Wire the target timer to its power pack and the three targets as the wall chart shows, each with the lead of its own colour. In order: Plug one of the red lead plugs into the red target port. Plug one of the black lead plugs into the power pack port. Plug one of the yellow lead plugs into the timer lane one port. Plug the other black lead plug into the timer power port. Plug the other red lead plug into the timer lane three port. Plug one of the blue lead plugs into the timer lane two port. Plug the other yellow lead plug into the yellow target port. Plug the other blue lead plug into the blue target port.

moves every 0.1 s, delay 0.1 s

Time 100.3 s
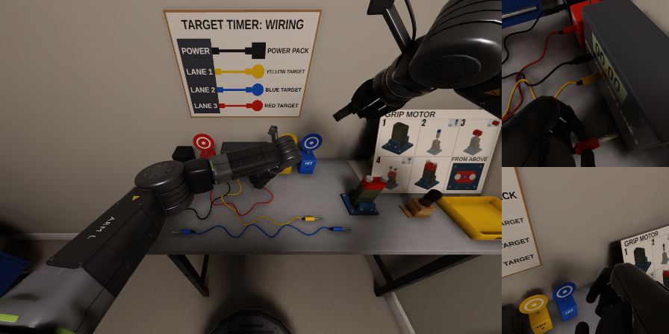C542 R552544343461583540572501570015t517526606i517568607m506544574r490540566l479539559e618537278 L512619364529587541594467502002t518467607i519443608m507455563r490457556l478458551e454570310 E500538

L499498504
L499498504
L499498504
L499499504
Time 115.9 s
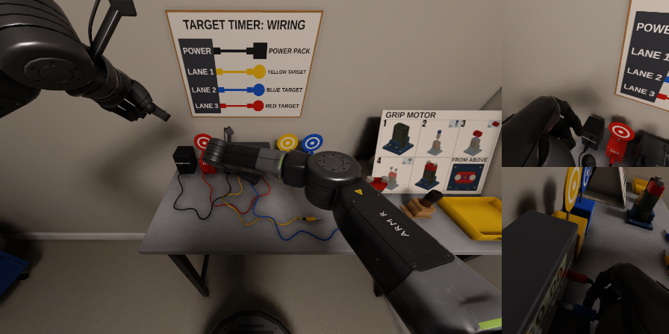C542 R501619368499591541599505491003t518534606i519558608m506545564r490543556l478541552e541564310 L449544344540583540571500429014t517474606i517432608m507456574r490460566l479461559e381535277 E500538

R501499501
Ri500495497
Rt501504498i500494496
Rt502505498i501493496
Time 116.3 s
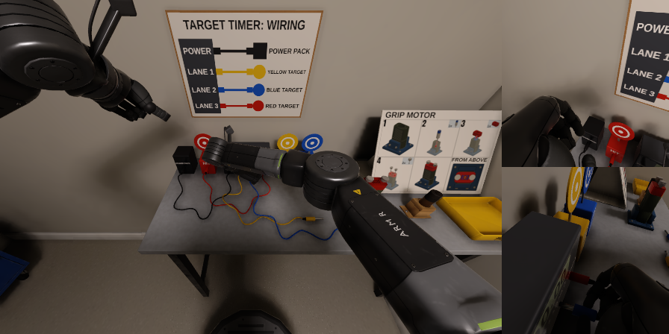C542 R501619369499591541600505491002t518534606i518557607m506545563r490543556l478541552e540564310 L449544344540583540571500429014t517474606i517432608m507456574r490460566l479461559e381535277 E500538

R501499500t502508497i502491495
R501499502t502515493i503486491m500500501r499500501
R501499504t503521488i504481487
R501499506i504481486m500500499r499500500
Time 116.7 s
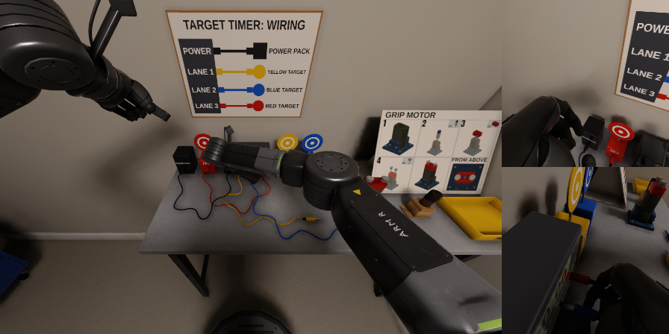C542 R501619370499591541599505491001t518535606i519557607m506545564r490543557l478541552e540564310 L449544344540583540571500429014t517474606i517432608m507456574r490460566l479461559e381535277 E500538

R501498507t504521488i505479486r500500499
R502498508i505479485
R501498507l500500499
R501498507
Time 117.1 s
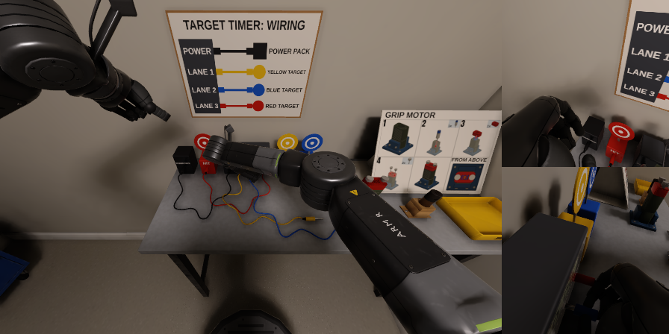C542 R501619372499591541600505491001t517535606i518557608m507545563r490543556l478541551e539564310 L449544344540583540571500429014t517474606i517432608m507456574r490460566l479461559e381535278 E500538

R501499509
R501499511
R501499512
R501499511t505521486i505479485
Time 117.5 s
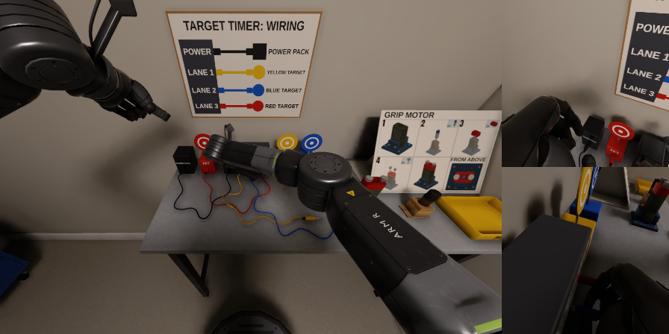C542 R501619374499591541599505491000t516536606i518557608m507545563r490543556l478541551e537564310 L448544344540582540571500429014t517474606i517432608m507456574r490460566l479461559e381535278 E500538

R501498509
hold
R501498505
hold
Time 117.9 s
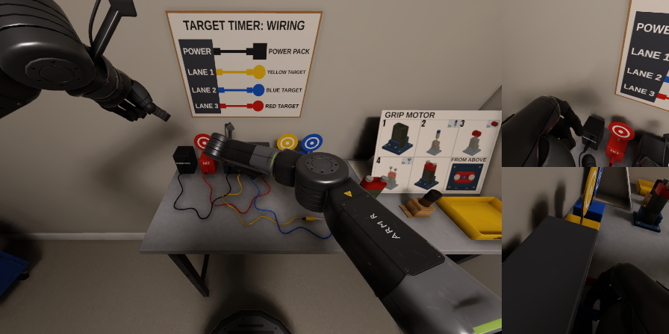C542 R501619375499591541599505491000t516536606i518558608m507545563r490543556l478541551e535564309 L448544344540582540571500429014t517474606i517432608m507456574r490460566l479461559e381535278 E500538

hold
R501498502t504516491i504483490
R501498498t501506497i501494497
R501498497t500499500i500501500
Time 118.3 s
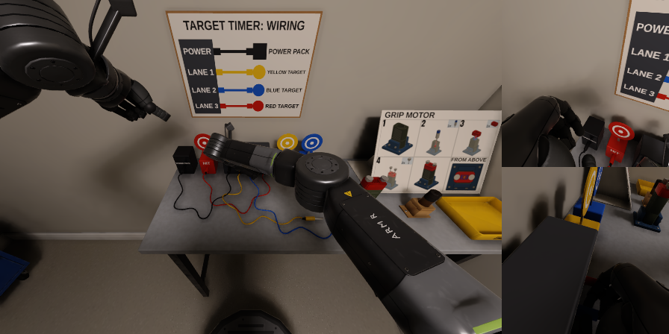C542 R501619375499591541599505491000t516536606i518558608m507545563r490543556l478541551e535564309 L448544344540582540571500429014t517474606i517432608m507456574r490460566l479461559e381535278 E500538

Rt500499500
R501497497t500498500i500501500
R501496496t500500499i500499500
R501494496t500497500i500502499
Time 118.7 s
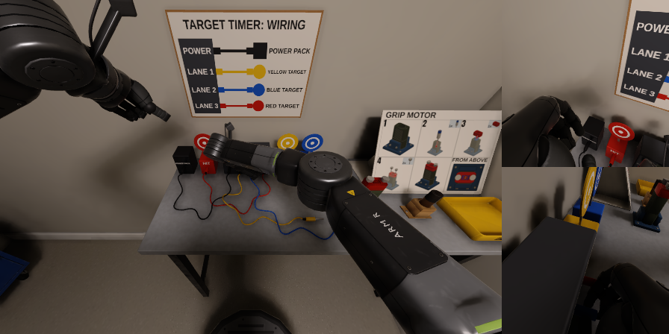C542 R501618374499591541599505492003t516534606i518560609m507545563r490543556l478541551e537563309 L449544344540583540571500429014t517474606i517432608m507456574r490460566l479461559e381535277 E500538

R501493497t500491501i499509499m500499504r500499502l500499503
R501494498t501492502m500498507r500498506
Rt501495500i499505500m500498507l501498506
Rm500500506l501499504
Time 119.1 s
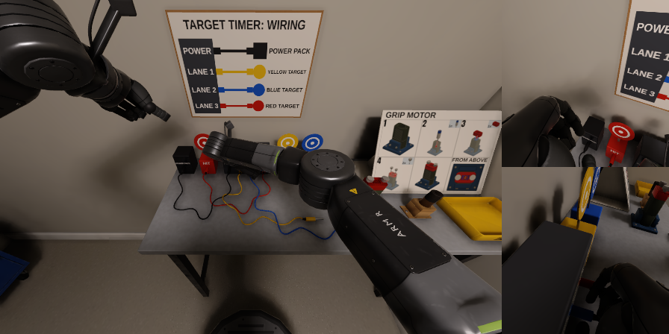C542 R501617373499591541599505491014t517526607i517568608m507543569r490541561l478540555e538562309 L449544344540583540571500429014t517474606i517432608m507456574r490460566l479461559e381535277 E500538

Rm500501504r500500502l501500502
Rm500501503r500500502l500500502
R501497498r500500502
R501493496r500500502l500500502
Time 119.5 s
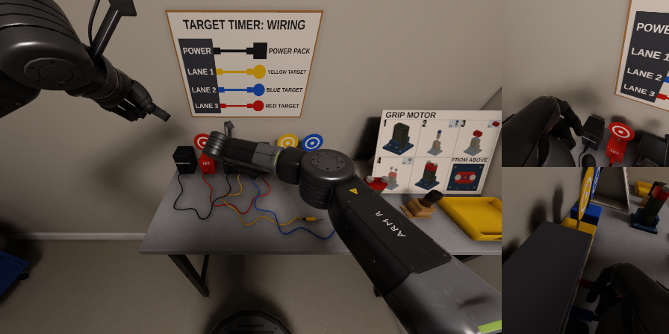C542 R501617373499591541599505491015t517526606i517568608m507543573r490541564l478539558e538562309 L449544344540583540571500429014t517474606i517432608m507456574r490460566l479461559e381535277 E500538

R501486493500499500500r500500502
R501478488500498500500l501500501
R501469481501495500500
R502462475501491500500
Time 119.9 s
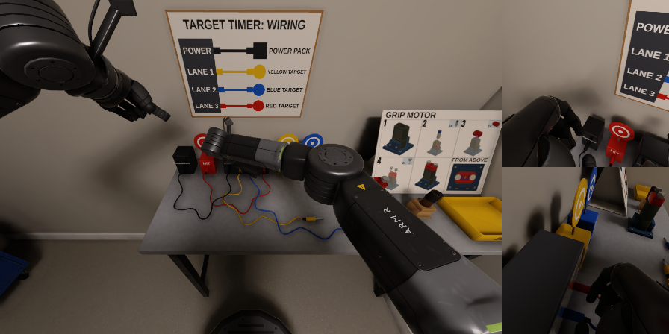C542 R501609369498591541600505495015t517526606i517568608m507543574r490541566l479539559e543558310 L449544344540583540571500429014t517474606i517432608m507456574r490460566l479461559e381535277 E500538

R506459472501487500500e533466503
R512459472501484500500e538453499
R522462475502483499500e543443493
R533466479501483499500e548444486
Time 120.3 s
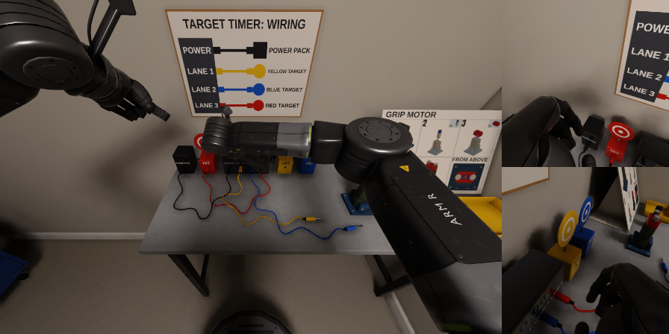C542 R504595360490590542599505512015t517526606i517568608m507543574r490541566l479539559e553546311 L449544344540583540571500429014t517474606i517432608m507456574r490460566l479461559e381535277 E500538

R542469482501483499500e556448480
R547470484501483500500e560458475
R549472485501482500500e564471471
R549470486501482499500
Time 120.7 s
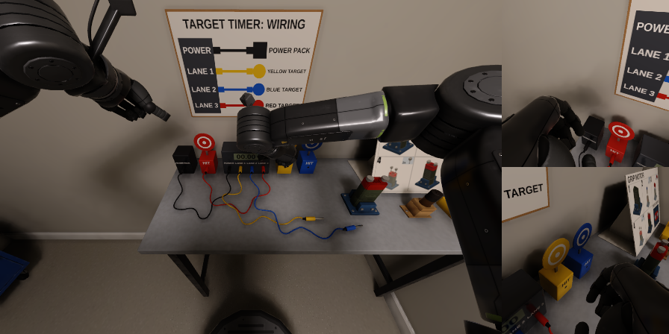C542 R522581352480589541592503539015t517526606i517568608m507543574r490541566l479539559e581523301 L448544344540583540571500429014t517474606i517432608m507456574r490460566l479461559e381535277 E500538

R548471487501483499500
R548471487501483499500
R546472487501484499500e560508459
R544473487501484499500
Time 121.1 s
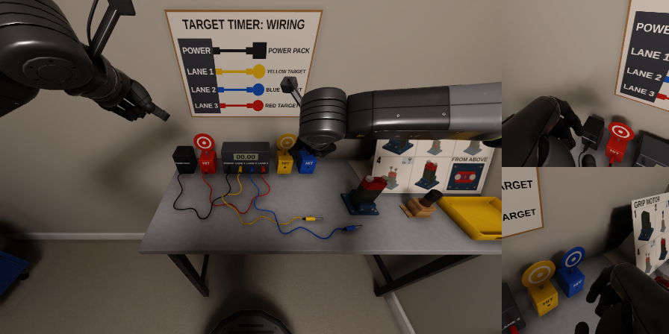C542 R540570347471589537581502559015t517526606i517568608m507543574r490541566l479539559e606522286 L448544344540583540571500429014t517474606i517432608m507456574r490460566l479461559e381535277 E500538

R537477489501487500500
R527484492501490500500
R515490495501494500500
hold
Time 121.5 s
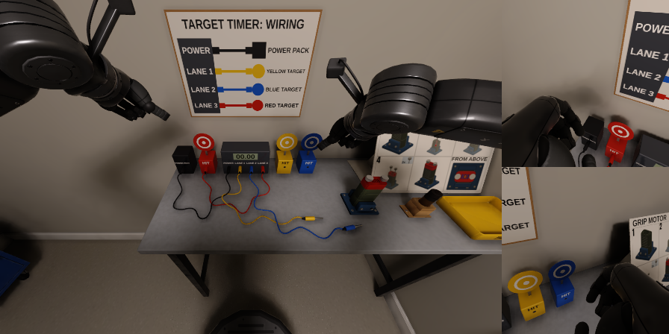C542 R550564344467588533571500570015t517526606i517568608m507543574r490541566l479539559e617526275 L448543344540583540571500429014t517474606i517432608m507456574r490460566l479461559e380535277 E500538

hold
hold
hold
hold
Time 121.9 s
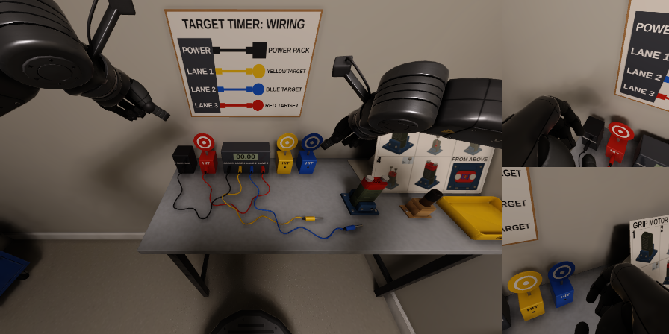C542 R551563344466588533571500571015t517526606i517568608m507543574r490541566l479539559e619527273 L448544344540583540571500429014t517474606i517432608m507456574r490460566l479461559e381535277 E500538

hold
B500497500
B498488500
B496475500
B494462500
B493451500
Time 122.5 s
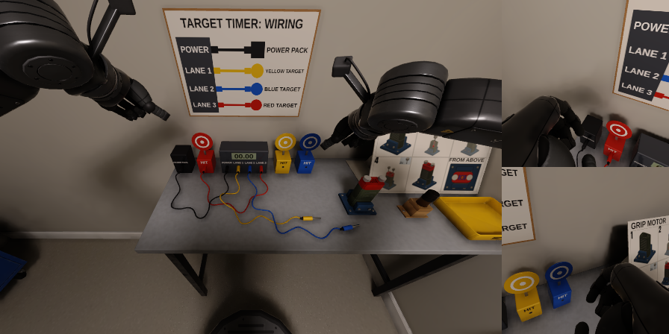C542 R552563344467588533571500571015t517526606i517568608m507543574r490541566l479539559e624527272 L449544344540582540571499429014t517474606i517432608m507456574r490460566l479461559e386534277 E500538

B492444500
B491440500
B491441499
B492444499
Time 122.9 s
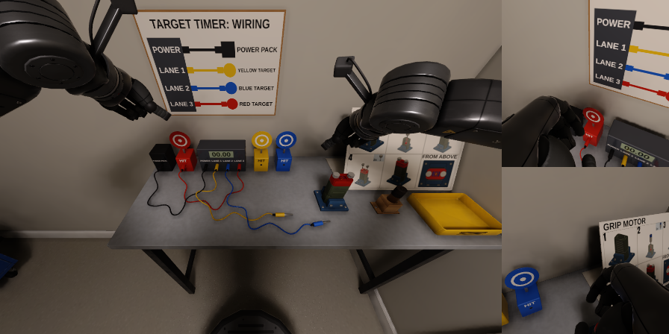C542 R552564344466588533571501571015t517526606i517568608m507543574r490541566l479539559e619527273 L449543344540583540571500429014t517474606i517432608m507456574r490460566l479461559e380535278 E500538

B493450500
B494458500
B496471500
B498484500
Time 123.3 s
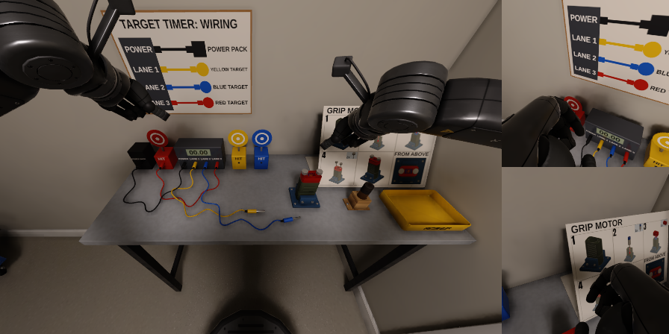C542 R551564344466588533571501571015t517526606i517568608m507543574r490541566l479539559e618527273 L448543344540583540571500429014t517474606i517432608m507456574r490460566l479461559e379535277 E500538

hold
hold
hold
hold
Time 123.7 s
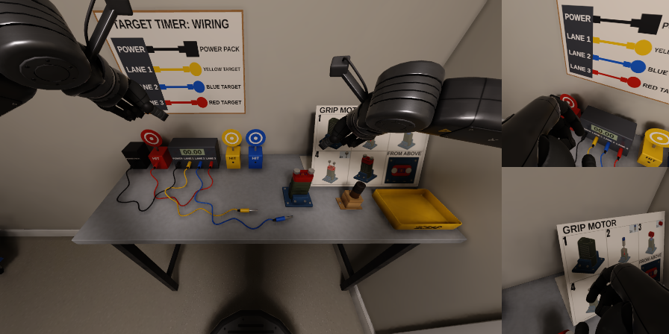C542 R550563344466588533571500571015t517526606i517568608m507543574r490541566l479539559e618527274 L447544344540583540571500429014t517474606i517432608m507456574r490460566l479461559e380535277 E500538

hold
hold
hold
hold
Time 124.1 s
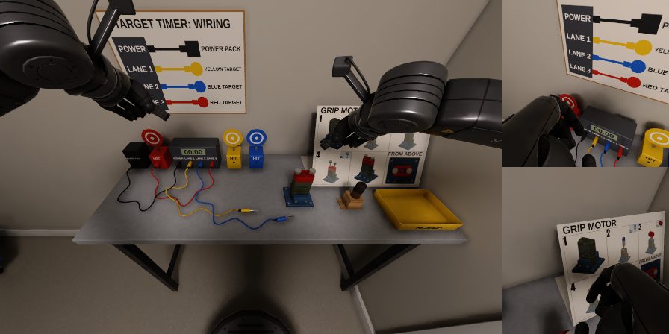C542 R551563344466588533571500571015t517526606i517568608m507543574r490541566l479539559e619527273 L448543344540583540571500429014t517474606i517432608m507456574r490460566l479461559e380535277 E500538

hold
hold
hold
L504504497500502500500
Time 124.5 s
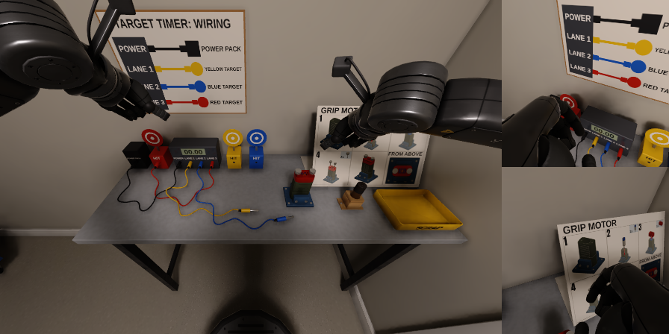C542 R551563344466588533571500571015t517526606i517568608m507543574r490541566l479539559e619527273 L448544344540583540571500429014t517474606i517432608m507456574r490460566l479461559e381535277 E500538

L508511494499505501500
L515522490499510502500
L522531487498514502500
L526537484498516503500
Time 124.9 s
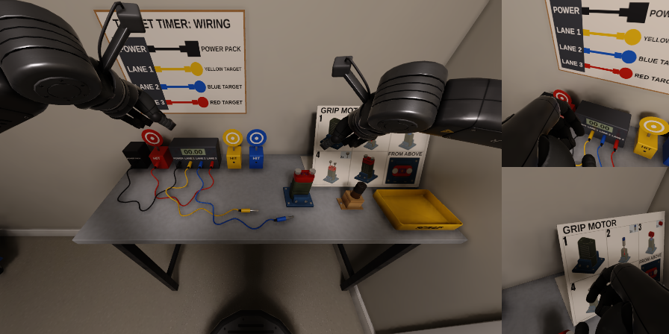C542 R551563344466588533571500571015t517526606i517568608m507543574r490541566l479539559e619527273 L454552341543584534562500421014t517474606i517432608m507456574r490460566l479461559e380538277 E500538

L528540483497517503500
L529541483497518503500e500514504
L530542483497519503500e502512505
L530541483498519503500
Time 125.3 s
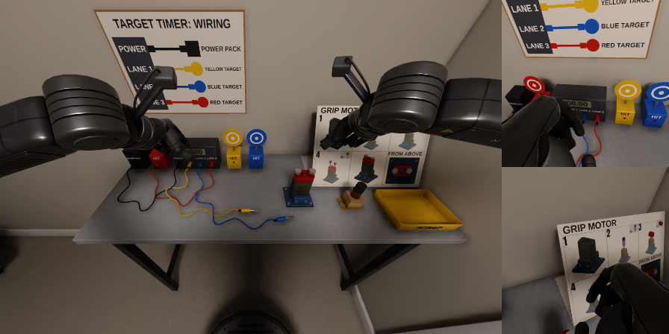C542 R551563344466588533571500571015t517526606i517568608m507543574r490541566l479539559e619527273 L464566335545587521544499410014t517474606i517432608m507456574r490460566l479461559e380543279 E500538

L530541482498518502500
L529542483497518502500
L529541483497518503500
L528541485498517503500
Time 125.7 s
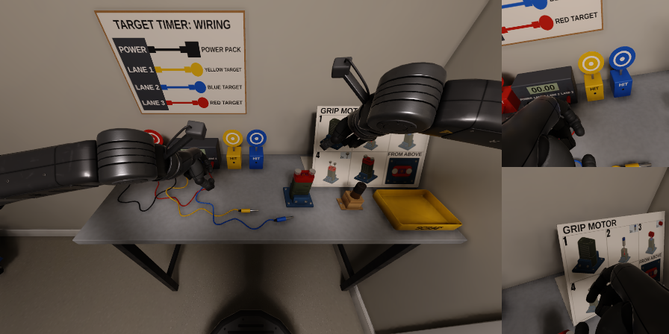C542 R551564344466588533571500571015t517526606i517568608m507543574r490541566l479539559e619527273 L476584328545589507520497402014t517474606i517432608m507456574r490460566l479461559e382549283 E500538

L526541488498515502500e511518513
L518541496498511501500e508518509
L511541504499507501500
L505539510
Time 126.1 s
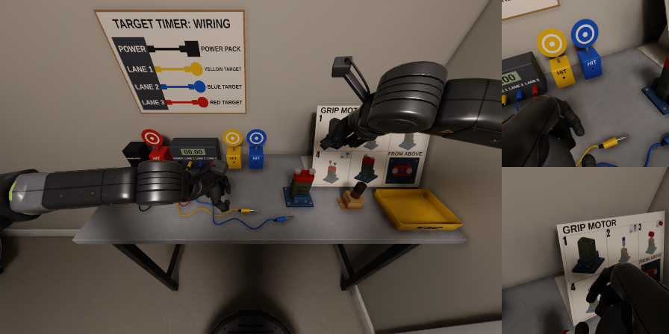C542 R551563344466588533571500571015t517526606i517568608m507543574r490541566l479539559e619527273 L485600324543590496501495400014t517474606i517432608m507456574r490460566l479461559e386556288 E500538

L501536512500501500500
L499527510
L499517507
L500507503501500500500
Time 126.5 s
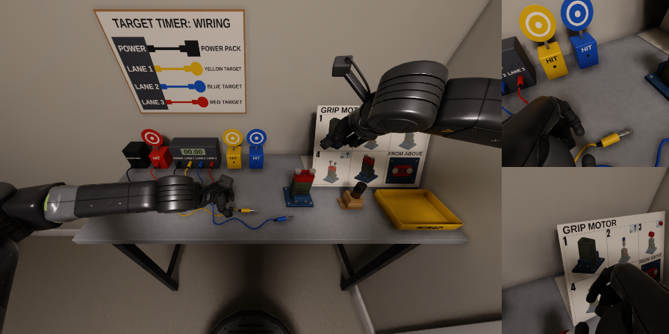C542 R551563344466588533571500571015t517526606i517568608m507543574r490541566l479539559e619527273 L486613328542591494499494400014t517474606i517432608m507456574r490460566l479461559e388565288 E500538

hold
hold
L499499499
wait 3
L499499500
hold
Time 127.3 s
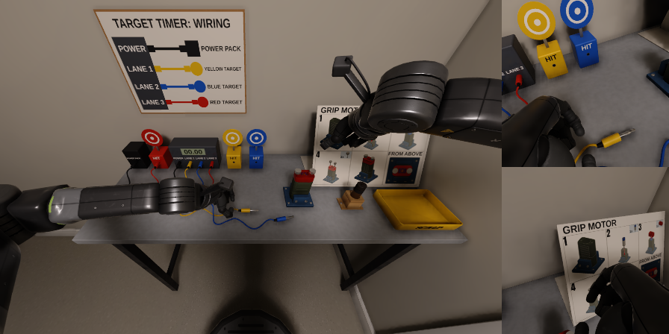C542 R551563344466588533571500571015t517526606i517568608m507543574r490541566l479539559e619527273 L486615329542591495499495400014t517474606i517432608m507456574r490460566l479461559e388566288 E500538

hold
L499499499
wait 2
L504502500
L509506501500499500500
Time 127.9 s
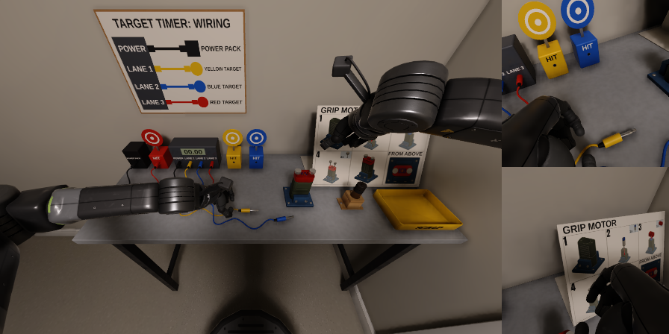C542 R551563344466588533571500571015t517526606i517568608m507543574r490541566l479539559e619527273 L485615329542591495499495400014t517474606i517432608m507456574r490460566l479461559e387566288 E500538

L515512503e515507512
L519516504500498500500e519509514
L519517504500498500500
L516517502500498500500
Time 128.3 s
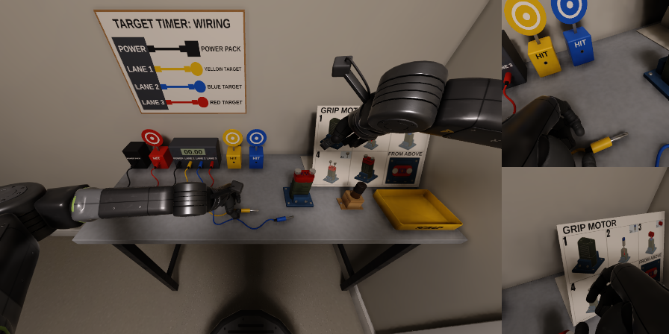C542 R551563344466588533571500571015t517526606i517568608m507543574r490541566l479539559e619527273 L492620331542591496501495400014t517474606i517432608m507456574r490460566l479461559e393569292 E500538

L509515501
L503512500t500497500i500503500
L500508499t500495500i500505500
L499506499
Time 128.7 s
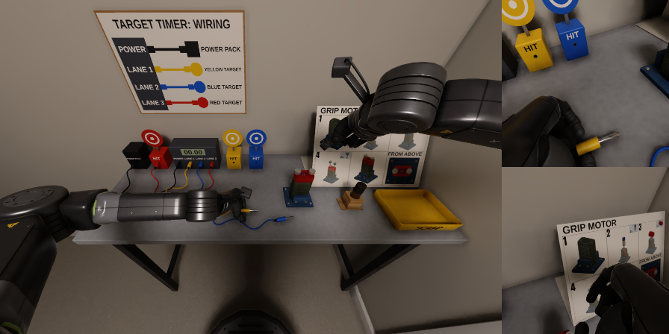C542 R551564344466588533571500571015t517526606i517568608m507543574r490541566l479539559e619527273 L495627332542591496502494400010t517471606i517435608m507456574r490460566l479461559e397574295 E500538

Li500505500
Li500505500
Lt500499500i500504501
Lt500497500i500504501
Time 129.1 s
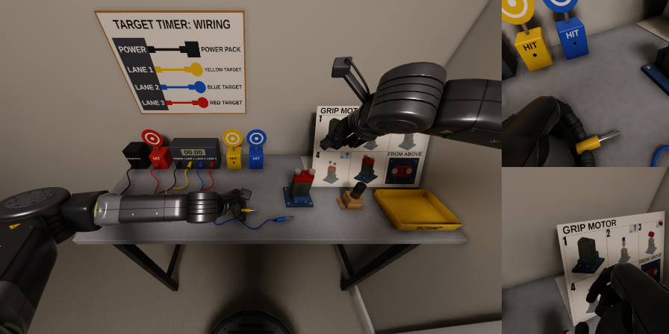C542 R551564344466588533571500571015t517526606i517568608m507543574r490541566l479539559e619527273 L495627332542591497502495400005t517468606i518441607m507456574r490460566l479461559e397574294 E500538

Lt500496500i500504501
Lt500501500i500500501
Lt501498498i501503498m500500499r500500499l500500499
L500500498t501494496i501506496m500500497r500500497l501500498
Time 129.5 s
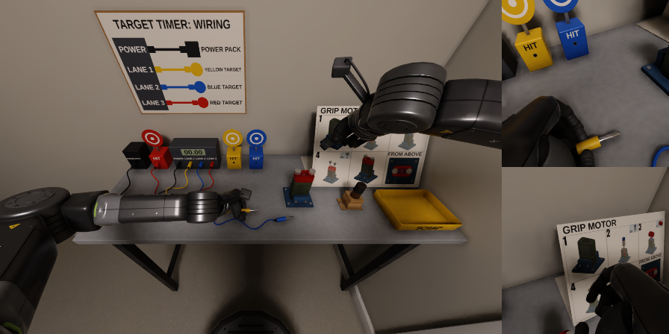C542 R551564344466588533571500571015t517526606i517568608m507543574r490541566l479539559e619527273 L495627332542591497502495400004t517468607i518442608m507456574r490460566l479461559e397574295 E500538

L500496498t501491496i501508496l501500497
L500489499500499500500i501507497m500500497r500500497
L499483501500496499500t500494498i501505498m500500497r500500497l501500497
L497481504499492499500t500497499i500503499m500500497r500500497
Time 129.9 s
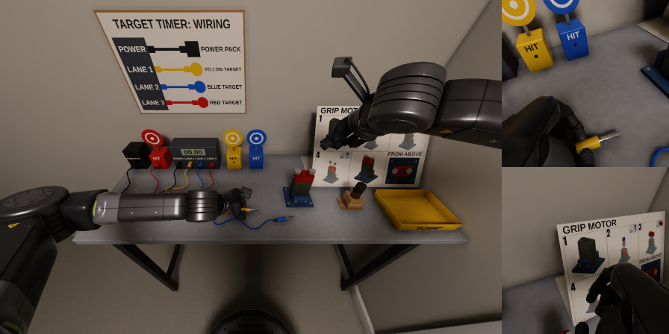C542 R551564344466588533571500571015t517526606i517568608m507543574r490541566l479539559e619527273 L495624332542590497505495400001t517466606i519443607m507456570r490460562l479461556e397573295 E500538

L496482507497487498500m500500497r500500497l500500498e504492505
L495484510497483498500m500500497r500500497l500499498e507493507
L494487511496481497500i501504498m500500497e508495507
L493489512496480497500
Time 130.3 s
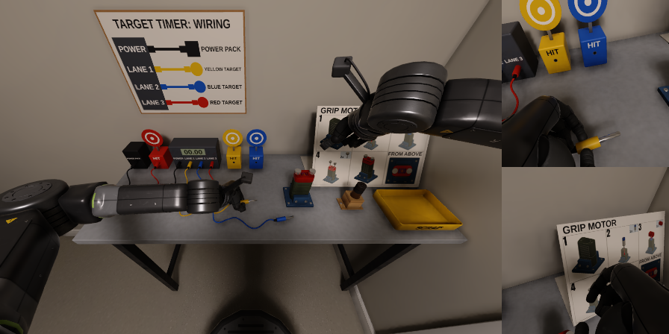C542 R551563344466588533571500571015t517526606i517568608m507543574r490541566l479539559e619527273 L493618335545589502522491403002t517466606i518443608m507456566r491460559l479460553e399571296 E500538

L493490513496480497500m500499498r499499499l500499499
L493492514497480498500
L493494514497480498500
L493495515497480498500r500498499l500499499
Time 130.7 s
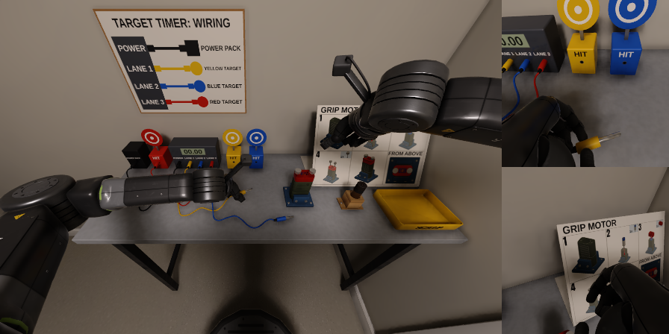C542 R551563344466588533571500571015t517526606i517568608m507543574r490541566l479539559e619527273 L491615341547588510547485413002t517466606i519443608m507455564r490459558l479459552e402570299 E500538

L492495515496480497500
L492496515496480497500e512498506
L492498515497479498500e513498507
L493500515497479498500
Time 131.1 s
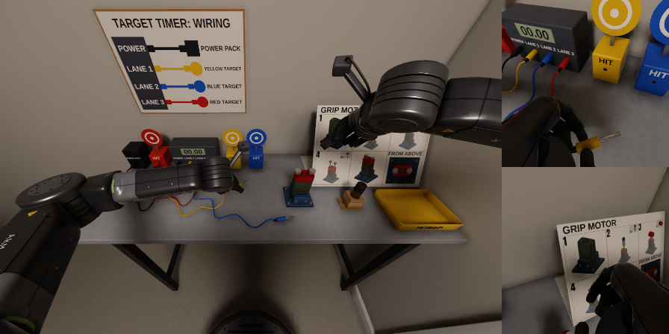C542 R551563344466588533571500571015t517526606i517568608m507543574r490541566l479539559e619527273 L487614349546587520571478433002t517466606i519443608m507455564r490457557l478458551e408570302 E500538

L493502515497480498500
L493502516496480497500
L493503516496480497500
L493503515497480497500
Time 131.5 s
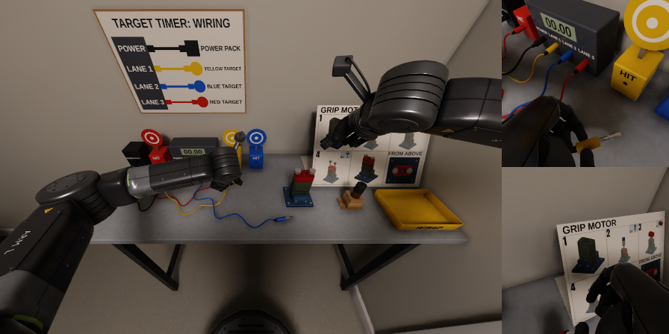C542 R551563344466588533571500571015t517526606i517568608m507543574r490541566l479539559e619527273 L485615355543586526584472454002t517466606i519443608m507455564r490457557l478458551e412572303 E500538

L493502514497481498500
L494501512498484498500e512499504
L496501508498489499500
L497500504499493499500
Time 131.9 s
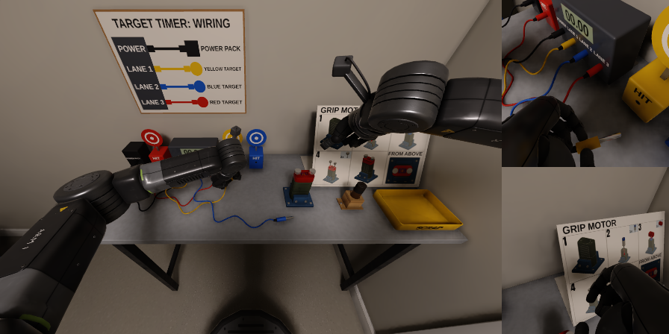C542 R551563344466588533571500571015t517526606i517568608m507543574r490541566l479539559e619527273 L483616361539586533592468476002t517466606i519443608m507455564r490457557l478458551e417573305 E500538

hold
L499499500
hold
hold
L499499502500497500500
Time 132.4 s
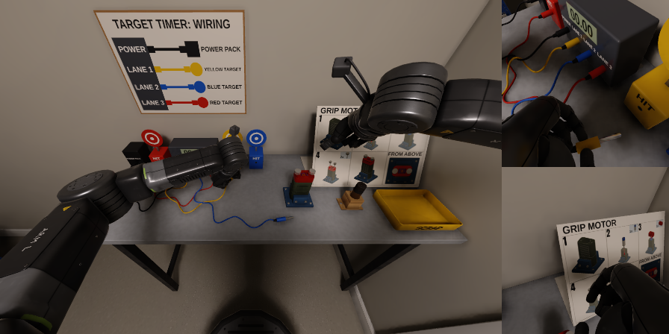C542 R551564344466588533571500571015t517526606i517568608m507543574r490541566l479539559e619527273 L482617362538586534592467480002t517466606i519443608m507455564r490457557l478458551e419573306 E500538

L500500505500492500500
L500502509499487500500
L501503513498483501500
L500503515498483501500
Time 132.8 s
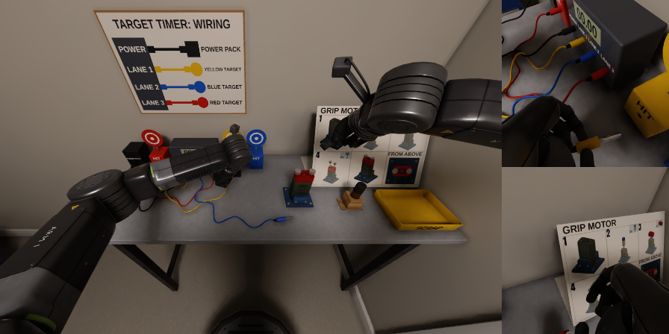C542 R551564344466588533571500571015t517526606i517568608m507543574r490541566l479539559e619527273 L482618366532587538594467496002t517466606i519443608m507455564r490457557l478458551e425574307 E500538

L500502514499486500500
L499501512500492500500
L499499509
L499498505501499500500
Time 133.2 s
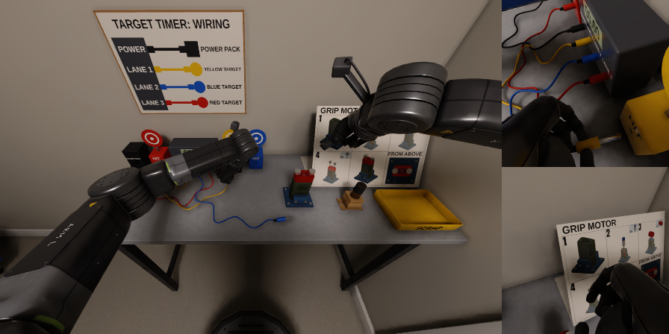C542 R551564344466588533571500571015t517526606i517568608m507543574r490541566l479539559e619527273 L482619371526588540594468509002t517466606i519443608m507455564r490457557l478458551e431574308 E500538

hold
hold
hold
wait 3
L499499500499499500500
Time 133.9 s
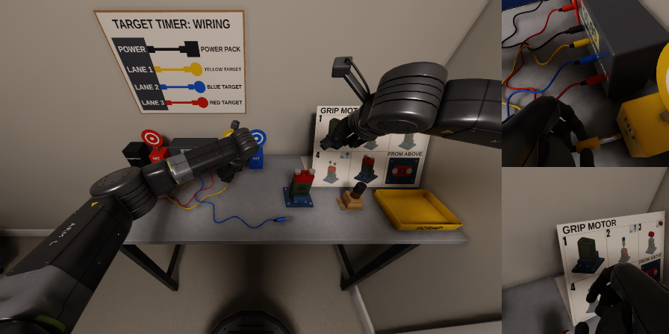C542 R551564344466588533571500571015t517526606i517568608m507543574r490541566l479539559e619527273 L482618372526587541594468509002t517466606i519443608m507455564r490457557l478458551e431574308 E500538

L499499502
L500499504499498500500
L500499505
L500499505
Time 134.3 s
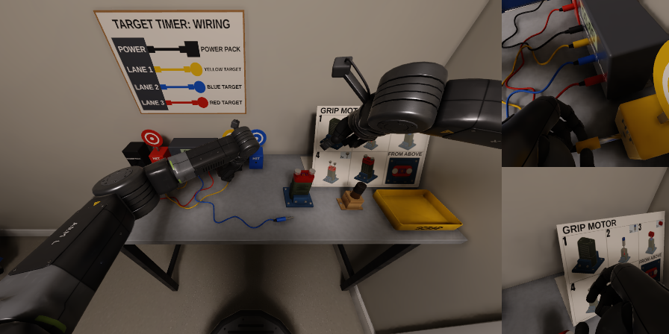C542 R551564344466588533571500571015t517526606i517568608m507543574r490541566l479539559e619527273 L482619373525588540594468511002t517466606i519443608m507455564r490457557l478458551e433573309 E500538

L499498506
L499498505
L499499505
L499499503
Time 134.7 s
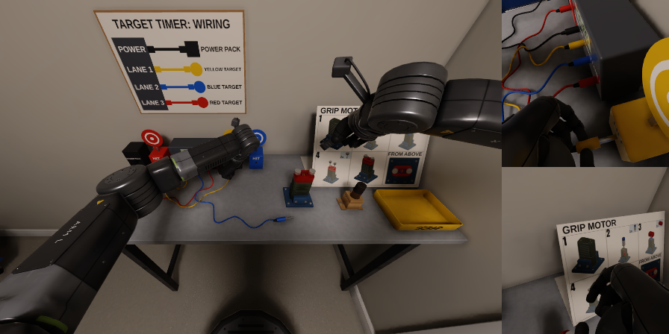C542 R551564344466588533571500571015t517526606i517568608m507543574r490541566l479539559e619527273 L482618375525588540594468511002t517466606i519443608m507455564r490457557l478458551e435573309 E500538

L499499502t502497499
hold
hold
L499499501t502495498i501506497
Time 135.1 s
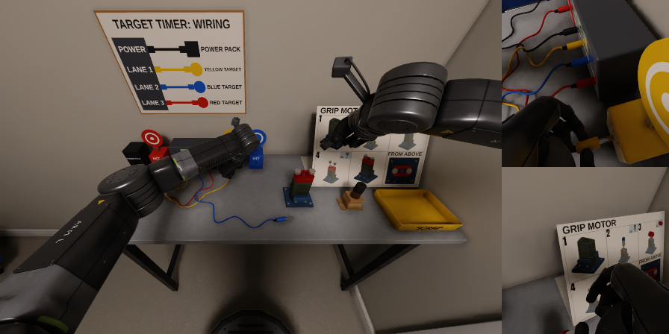C542 R551564344466588533571500571015t517526606i517568608m507543574r490541566l479539559e619527273 L482618376525588541594468511002t517466606i519443608m507455564r490457557l478458551e435572309 E500538

L499499504t502490495i502510494r500500501l500500501
L499499505t503484491i503515490
L499499507t504481489i504518488r500500499
L499499508t504478486i504520486m500500499l500500499
